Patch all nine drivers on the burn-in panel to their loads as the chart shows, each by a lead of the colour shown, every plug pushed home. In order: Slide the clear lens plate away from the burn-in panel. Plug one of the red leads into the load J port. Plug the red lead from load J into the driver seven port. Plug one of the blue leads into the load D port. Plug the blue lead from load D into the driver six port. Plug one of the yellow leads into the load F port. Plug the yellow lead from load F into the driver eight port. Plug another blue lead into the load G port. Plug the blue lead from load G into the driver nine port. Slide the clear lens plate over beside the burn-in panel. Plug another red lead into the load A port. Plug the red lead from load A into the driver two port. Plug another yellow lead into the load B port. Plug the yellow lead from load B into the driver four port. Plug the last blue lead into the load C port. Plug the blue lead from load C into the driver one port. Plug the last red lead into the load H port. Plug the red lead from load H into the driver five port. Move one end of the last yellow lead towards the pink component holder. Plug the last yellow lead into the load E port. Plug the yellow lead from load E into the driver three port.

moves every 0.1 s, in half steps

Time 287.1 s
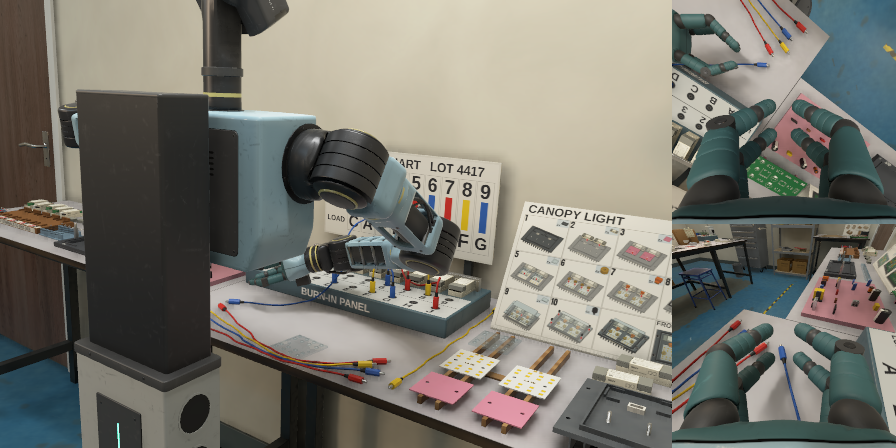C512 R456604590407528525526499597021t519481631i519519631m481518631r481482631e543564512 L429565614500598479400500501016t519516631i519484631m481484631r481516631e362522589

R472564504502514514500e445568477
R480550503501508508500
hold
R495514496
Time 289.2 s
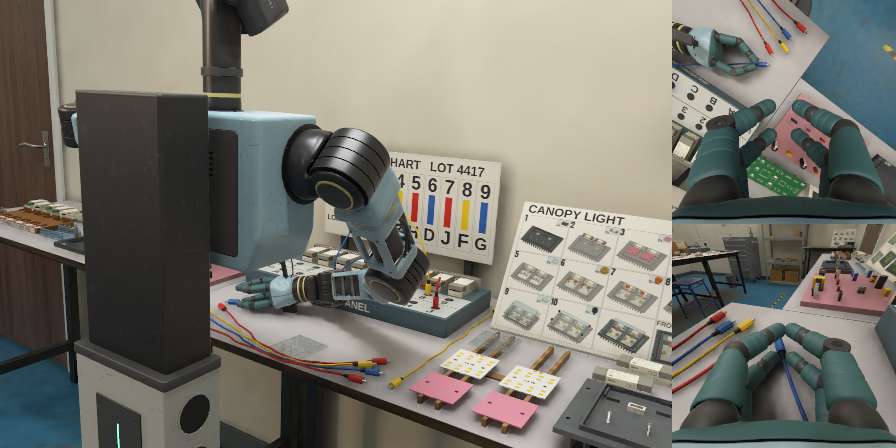C512 R450617591407522529530500595000t519494632i519508632m481509632r481487633e529576510 L429565614500598479400500501016t519516631i519484631m481484631r481516631e362522589

R500500500t500502499i500498499m500497499r500506498
R500490500t500505498i500494497m500494497r500510496
R511470498501496496500t500514493i500482490m500482490r500522489
R527448493500490490500t500521488i500470481m500471481r500533480
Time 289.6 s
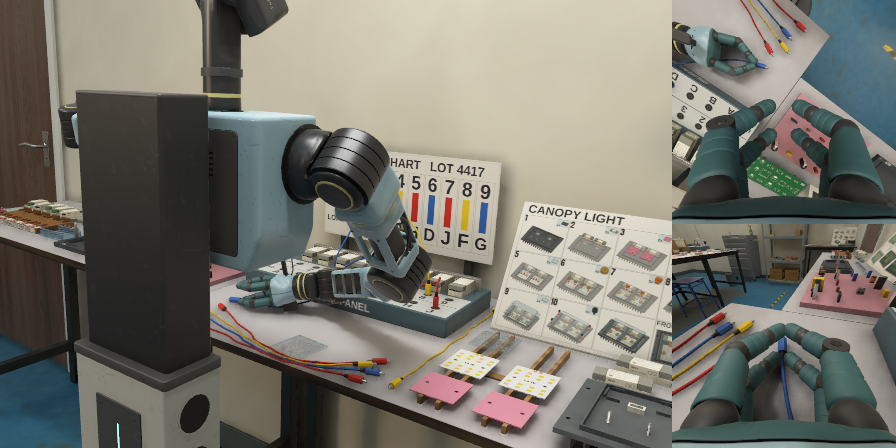C512 R450615592407523529529500596000t519496631i519507631m481507631r481490632e530575510 L428565614500598479400500501016t519516631i519484631m481484631r481516631e362522589

R561428485500480483500t500525484i500464474m500465475r500538473
R591418477499470474500t500524484e586416518
R616412473498464469500e586400521
R629408472497458466500m500466475e576390521
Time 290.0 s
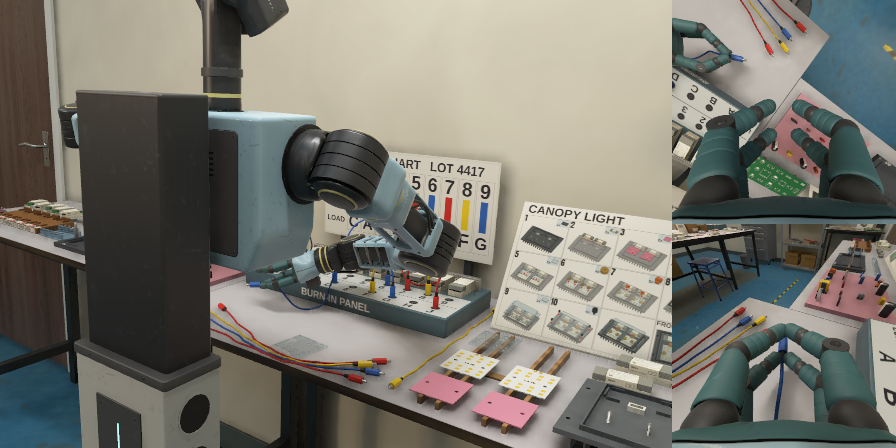C512 R464603588408536515515497599000t519497630i519507631m481506631r481490632e542564512 L429565614500598479400500501016t519516631i519484631m481484631r481516631e362522589

R636406470497456463500
R637406468498454462500
R637414468501454458500
R636424470507454456500
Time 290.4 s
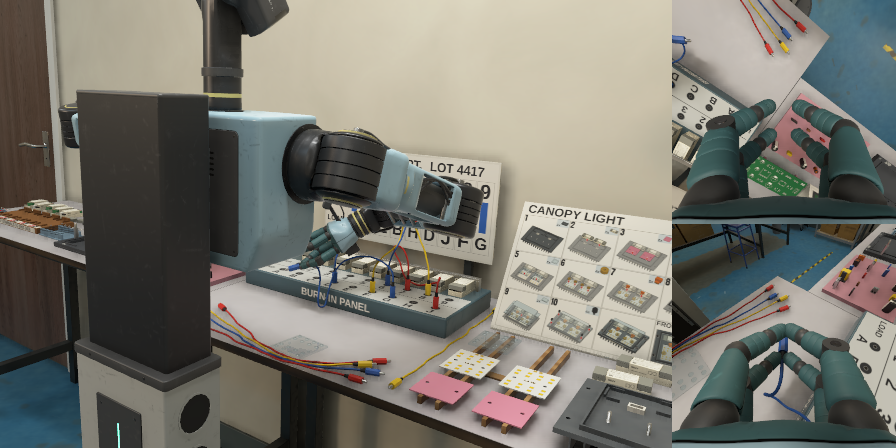C512 R486590583416555494491497600000t519497630i519507631m481506631r481490632e552548514 L429565614500598479400500501016t519516631i519484631m481484631r481516631e362522589

R633442473517454453500e523414506
R632458478526454450500e522420501
R631470476533452447500e523428492
R632474478536452447500e526432482
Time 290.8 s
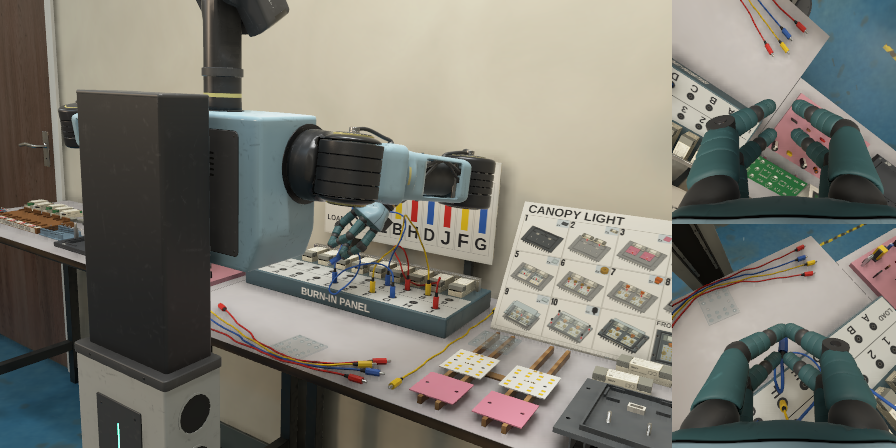C512 R507584580437576486465489593000t519497630i519507631m481506631r481490632e557535513 L429565614500598479400500501016t519516631i519484631m481484631r481516631e362522589

R632478478537452445500
R634480476537452445500
R635482477537452445500
R635482477537452445500
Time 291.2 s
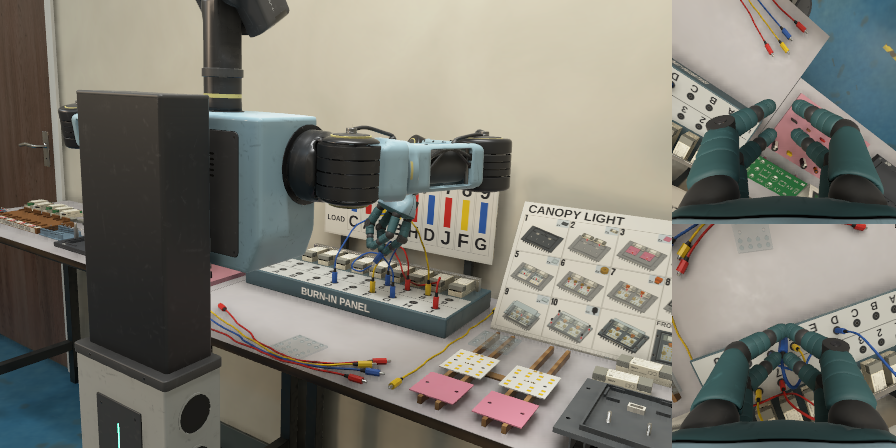C512 R528581577465593491439485578000t519497630i519507631m481506631r481490632e562527507 L429565614500598479400500501016t519516631i519484631m481484631r481516631e362522589

R637482478537452445500e532458442
R637484478540452445500
R636488480539454447500
R632494482536456450500
